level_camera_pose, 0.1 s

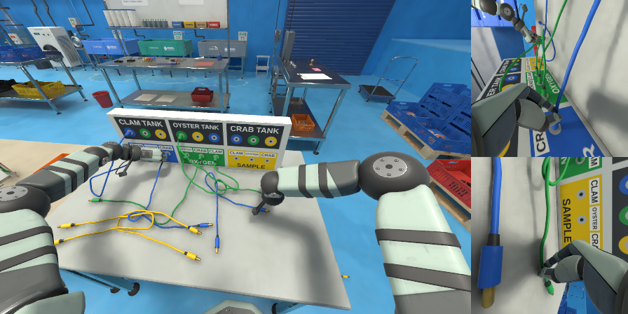R 157 555 402, 46 87 17, -29 -3 96, 0, tips 13 33 106, 13 46 106, 5 38 53, -8 36 47. L -330 492 539, 13 74 66, -99 9 9, 0, tips 13 -29 104, 15 -42 105, 5 -38 53, -8 -36 47. Base. Head 7 41. Camera 1370, 0 66 75, 100 0 0
R539639350546587517471497596000t500500500i500500500m500500500r500500500 L417623385513574566401509509000t500500500i500500500m500500500r500500500 B500500500 E500500

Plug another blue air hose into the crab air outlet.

R539639351546587517471497596000t503527487i506473486 L418622387513571569401510509000t505463479i508536474m500500499
